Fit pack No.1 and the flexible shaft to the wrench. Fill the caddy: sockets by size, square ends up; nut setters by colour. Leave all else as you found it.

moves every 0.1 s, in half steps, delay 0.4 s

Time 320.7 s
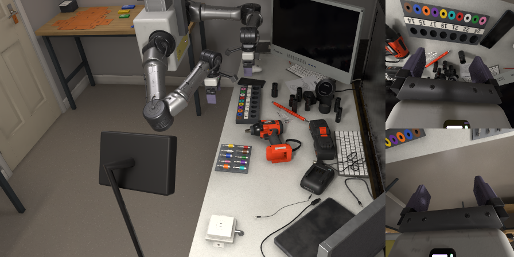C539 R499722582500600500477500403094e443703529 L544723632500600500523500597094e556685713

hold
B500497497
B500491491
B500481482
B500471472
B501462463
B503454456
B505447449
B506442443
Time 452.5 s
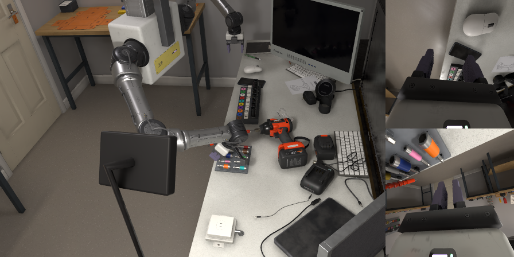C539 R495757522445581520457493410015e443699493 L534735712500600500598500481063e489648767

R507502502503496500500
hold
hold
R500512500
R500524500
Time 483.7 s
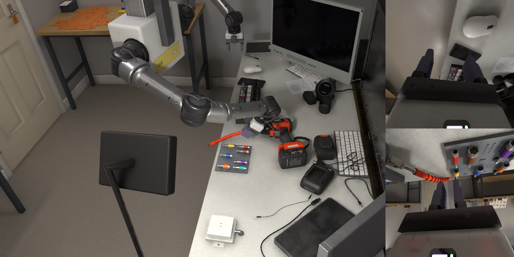C539 R529756550443581514479503402018e481693519 L534735713500600500598500481063e488648767

R500502500
hold
hold
hold
R500512500
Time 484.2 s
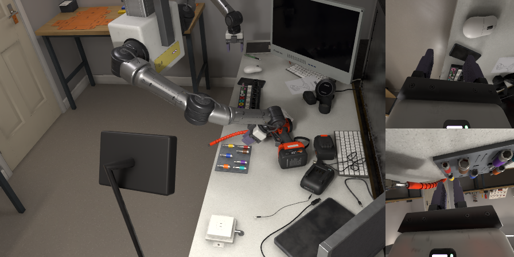C539 R528761547434574516477500403018e484697526 L534735713500600500598500481063e488648767

R500524500
R501528502
R501526502500500497500
R500522500
R499516498
R500508500
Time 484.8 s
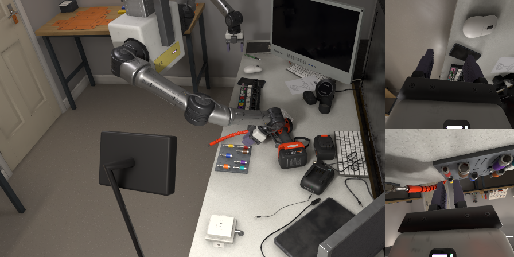C539 R528764547435574515477500403018e484699527 L534735713500600500598500481063e488648767

hold
hold
R500500500500500500482
R500502500
hold
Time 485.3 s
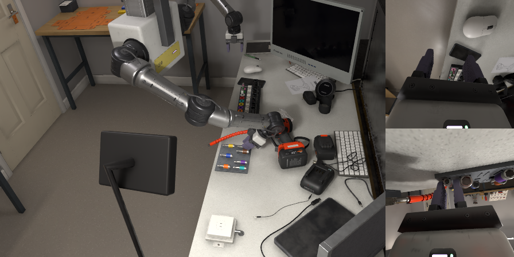C539 R528769547435575515477500403018e484701529 L534735713500600500598500481063e488648767

hold
hold
hold
hold
hold
R500478500e503482487
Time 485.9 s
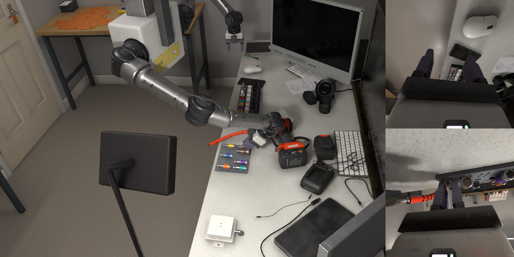C539 R528769547435575515477500403012e484701529 L534735713500600500598500481063e488648767

R501458504500498497500
R503442513499496486500
R503440529500494474500
R501452551500494466500
R501468567502494465500
R503486576502492465500e492488484
R505496579499492464500e499492496
